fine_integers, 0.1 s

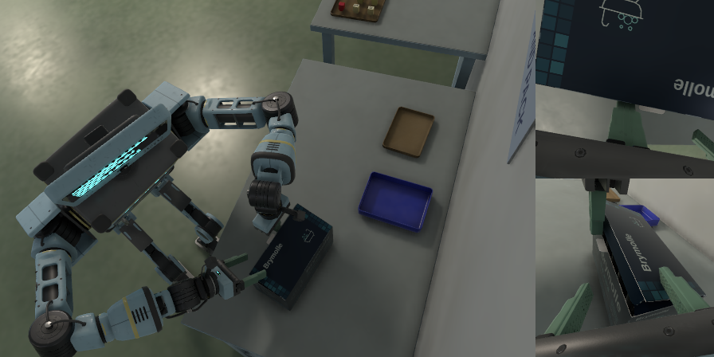R 563 41 948, 28 86 -42, 91 -10 40, 85. L 539 172 944, 1 0 -100, 12 -99 0, 0. Base. Camera 982 -113 2136, -41 28 -86, 75 65 -14
56270,4126,94796,-15281,-17739,-13787,8504,53901,17227,94444,31338,1922,217,0,0,0,0

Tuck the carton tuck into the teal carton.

56201,4053,94439,-15312,-17733,-13700,8435,54196,17260,94526,31338,1944,279,14,-5,17,0
